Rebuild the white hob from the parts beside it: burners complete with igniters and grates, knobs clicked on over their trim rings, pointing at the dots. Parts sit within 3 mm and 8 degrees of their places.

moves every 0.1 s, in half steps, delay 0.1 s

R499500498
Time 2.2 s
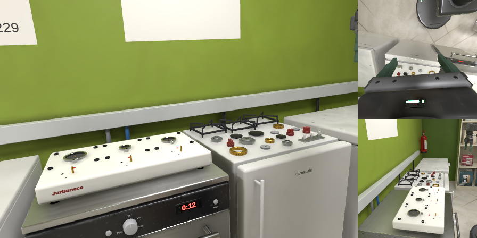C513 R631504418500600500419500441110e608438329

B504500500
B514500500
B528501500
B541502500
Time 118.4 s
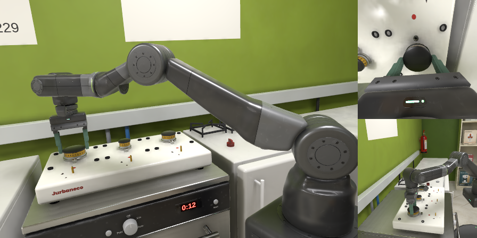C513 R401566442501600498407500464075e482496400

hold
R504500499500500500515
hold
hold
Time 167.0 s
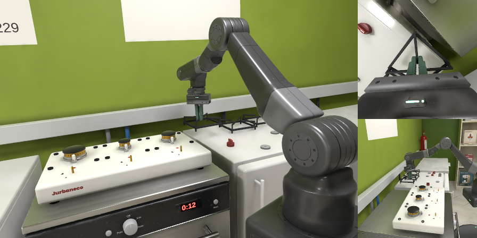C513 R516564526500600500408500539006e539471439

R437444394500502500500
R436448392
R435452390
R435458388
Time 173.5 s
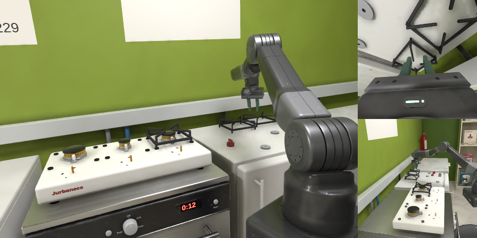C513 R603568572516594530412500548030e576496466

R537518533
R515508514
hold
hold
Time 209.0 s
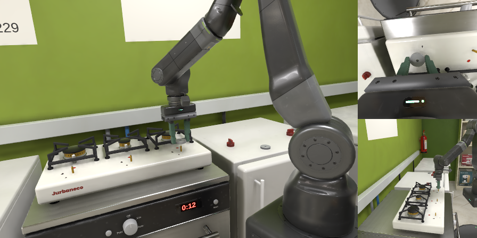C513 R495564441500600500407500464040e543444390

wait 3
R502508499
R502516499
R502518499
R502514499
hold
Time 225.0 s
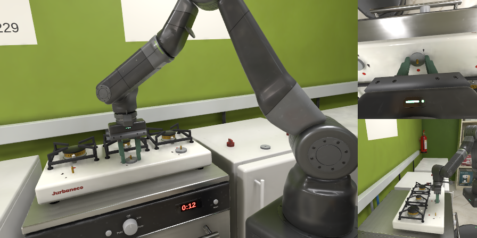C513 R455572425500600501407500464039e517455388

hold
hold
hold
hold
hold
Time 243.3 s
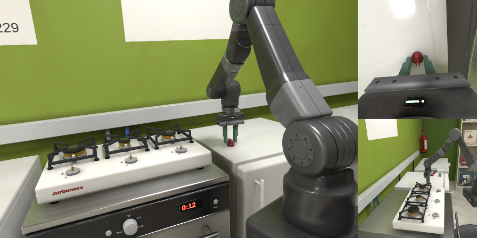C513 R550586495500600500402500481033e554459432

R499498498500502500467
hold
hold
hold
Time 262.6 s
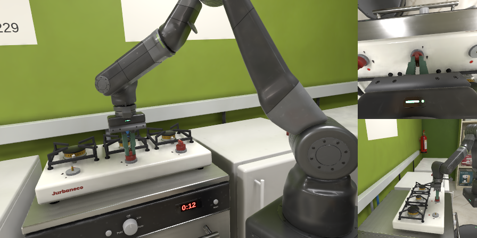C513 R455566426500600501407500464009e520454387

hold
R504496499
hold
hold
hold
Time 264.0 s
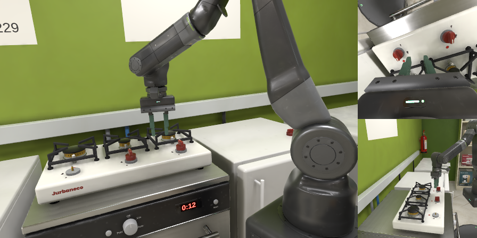C513 R485555442499600500400499494033e543444390

R618504565501532498500
R618504565499534498500
R618506565500534500500
R618508565502534499500
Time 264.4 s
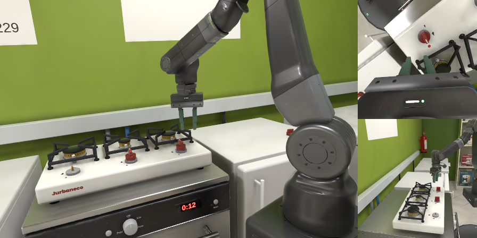C513 R510556456499600500402499519033e552443393

R618508565501532498500
R617510563499532498500
R618512565499534498500
R618512565501534498500
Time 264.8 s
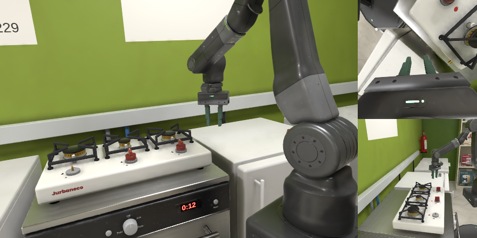C513 R535558469499600500409499542033e558443400

R618512565501534498500
R616512565502534499500
R616516565500532500500
R616516565499532498500
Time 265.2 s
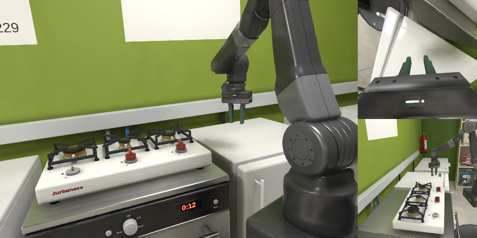C513 R559561483499600500423499563033e564446411

R616516565501534498500
R615518563501534498500
R617520563502534499500
R615520563500532500500
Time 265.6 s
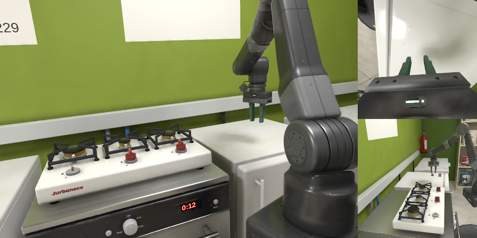C513 R584564496500600500440500580033e573452424

R615522563499532498500
R615524563501534498500
R613526562501534498500
R605530556502530499500
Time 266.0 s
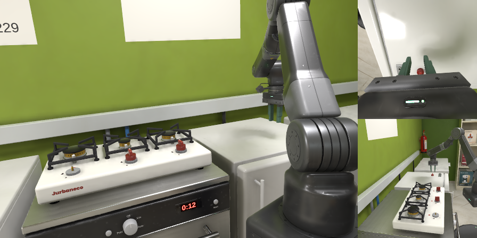C513 R609569509500600500462500592033e584462438

R592532549502526499500
R565530535502516499500
R538526522
R515516508
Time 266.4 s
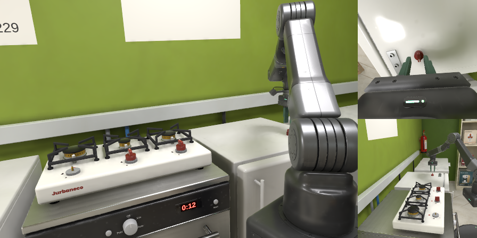C513 R626576519499600500477500597033e592471446

hold
hold
R499498498
hold
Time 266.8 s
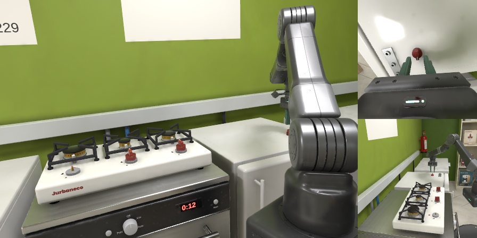C513 R627578520500600500476500597033e593472447

hold
R499498496
R496498495
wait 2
R499498498
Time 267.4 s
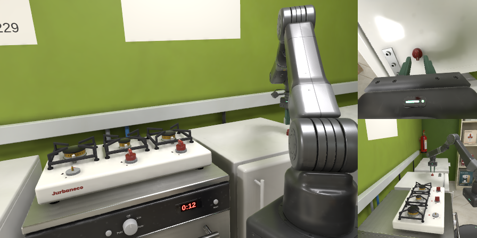C513 R627578519500600500476500597033e593472447

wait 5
R499516498500498500500
R501534498500496500500
R501538498500496500500
R501530498500496500500
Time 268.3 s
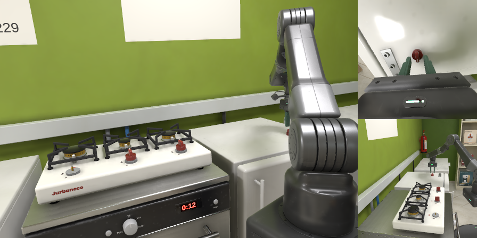C513 R627583519500600500475500597033e593474449

R499518498
hold
hold
R499498498500500500467
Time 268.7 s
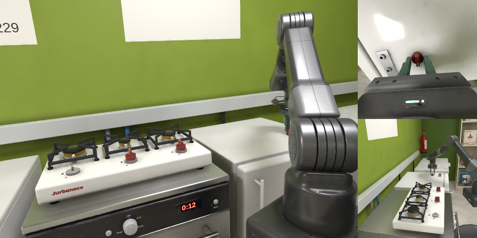C513 R627586519500600500473500596033e593476450

hold
hold
hold
hold
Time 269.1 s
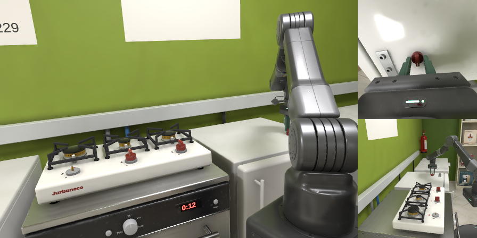C513 R627586519500600500473500596021e593476450

hold
hold
hold
R494472493500496500500
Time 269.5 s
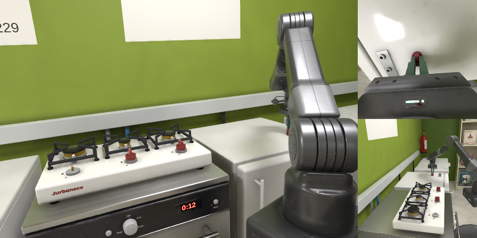C513 R627586519500600500473500596009e593476450

R482444489500490500500
R452424473502482499500
R422424457500478500500
R402432446500474500500
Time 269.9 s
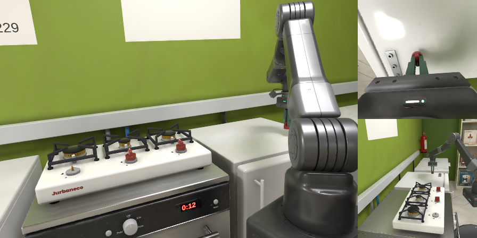C513 R618572515500600500462500593009e587465441

R393446443498474501500
R388458440498474501500
R385464439500474500500
R385470437500474500500
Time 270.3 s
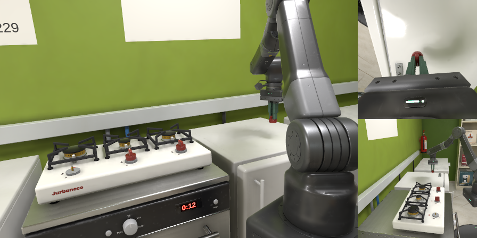C513 R594563503501600500445500584009e575454427

R382472435498474501500
R383476437499474502500
R383478437499474502500
R382482435500474500500
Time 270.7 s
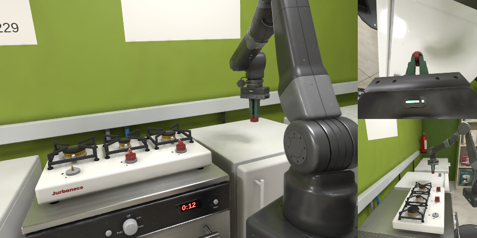C513 R569558490500600500430500572009e566447413

R380484436500474500500
R380484436499474502500
R383486437499474502500
R383488437498474501500
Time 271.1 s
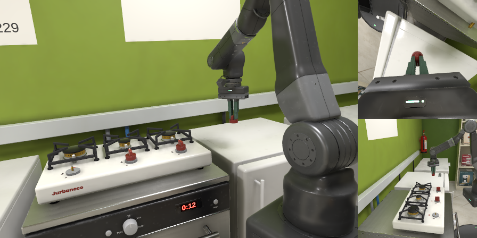C513 R544555477500600500418500557009e560444402

R381490438498474501500
R380492436501474502500
R380492436501474502500
R381492438499474502500
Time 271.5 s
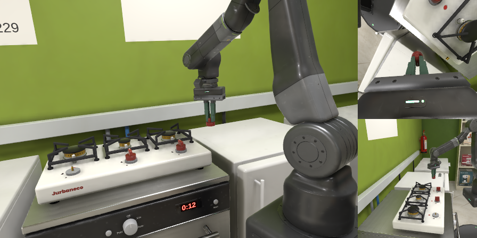C513 R519553464501600501408500540009e554443395

R380494440498474501500
R381496438498474501500
R380498436499474502500
R381498438499474502500
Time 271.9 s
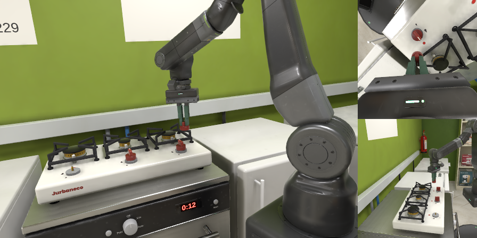C513 R494552451501600500402501521009e545444392

R379498438501474502500
R379500438500474500500
R381502438498474501500
R381504438499474502500
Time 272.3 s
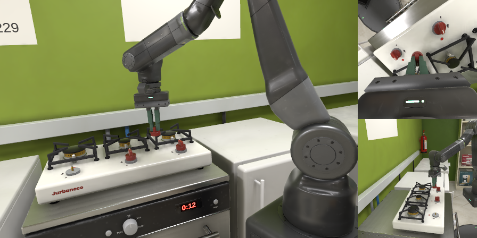C513 R468552438501600500400501502009e533448390

R381504438499474502500
R381504438501474502500
R381508438500474500500
R383510437498474501500
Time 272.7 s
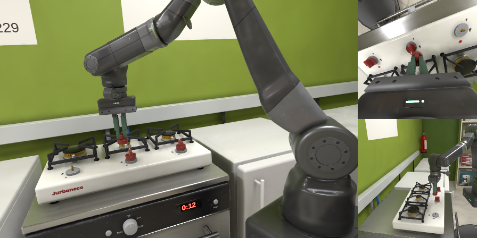C513 R443553425501600500401501483009e517455386

R383512439499474502500
R393516444499476502500
R405520449501480502500
R433522464501488502500
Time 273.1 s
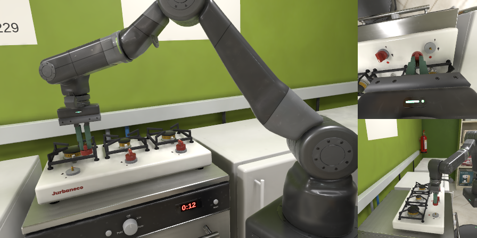C513 R419557413501600500406501466009e501467383

R460520477
R483512491
hold
hold
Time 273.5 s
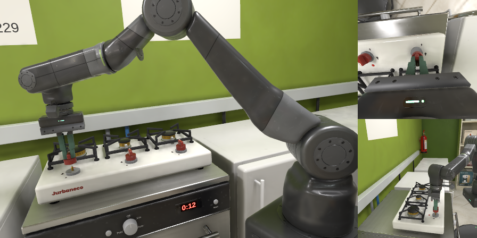C513 R413560410500600500407500465009e496471381

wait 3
R506498500
R507498502
hold
hold
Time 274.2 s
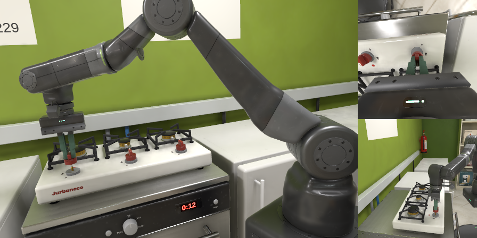C513 R414560410500600500406500465009e497471382

hold
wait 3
R502510499
R501524498502498499500
R503530497
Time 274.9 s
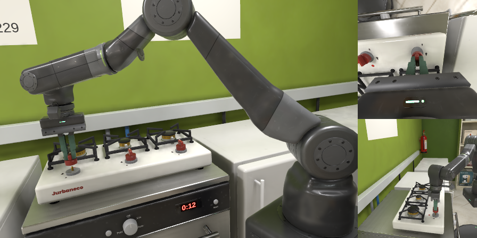C513 R414563410500600501407501464009e496472382

R504524499
R502514501
hold
hold
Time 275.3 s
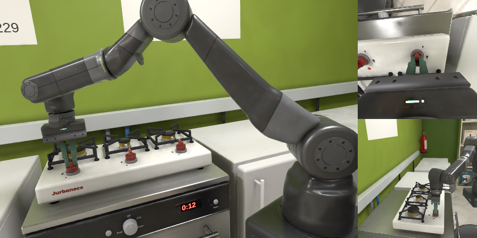C513 R414566410500600501407501464009e495473382

R502506499
R502512499
R502516499
R502520499
hold
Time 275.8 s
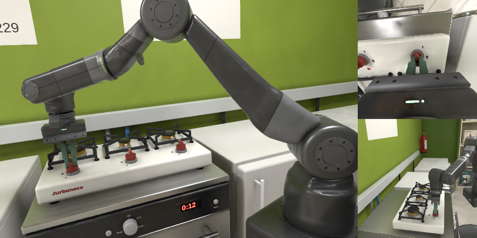C513 R414566410500600501407500464009e495473382

R502516499
R502506499
R502496499
R502494499
hold
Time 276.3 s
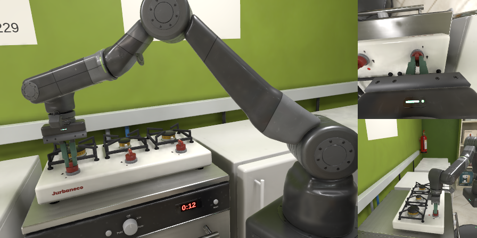C513 R414566410500600501407501464009e495473382

hold
R502492499502500499514
hold
hold
hold
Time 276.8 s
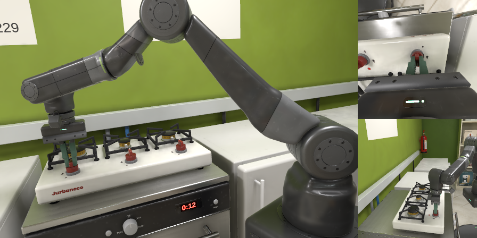C513 R414566410501600501407501464022e495473381

R504496499500500500500
hold
R502500501
hold
hold
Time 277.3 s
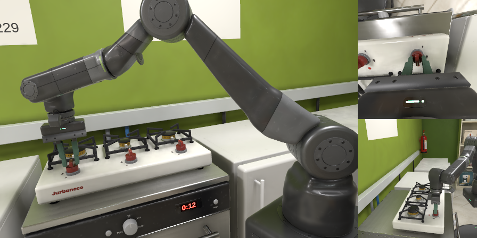C513 R414566410501600501407501464023e495473382

hold
R504474501
R508450506500500500540
R525428528500500500540
R545422553500500500540
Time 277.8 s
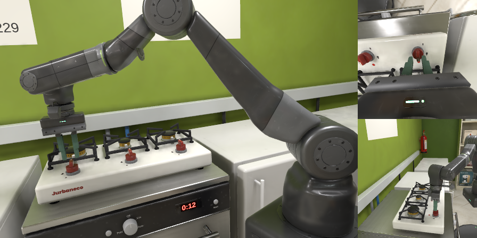C513 R415557412501600501407501464023e498469382

R557414572498500501540
R562414575498500501540
R559420572498500501540
R555430565500500500540
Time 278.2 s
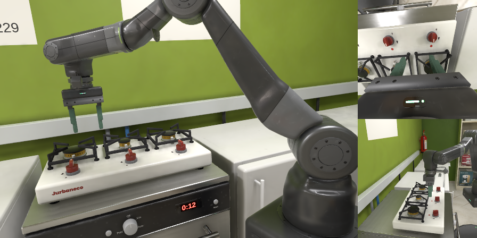C513 R428539428500600500407500464084e509461388

R543450552500502500526
R529470535
R516486518
hold
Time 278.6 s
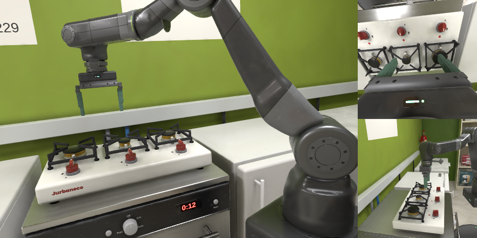C513 R434532436500600500407500464110e514458391

hold
hold
hold
hold
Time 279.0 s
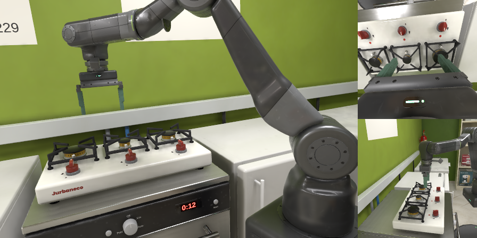C513 R434532436500600500407500465110e514458391

hold
hold
hold
hold
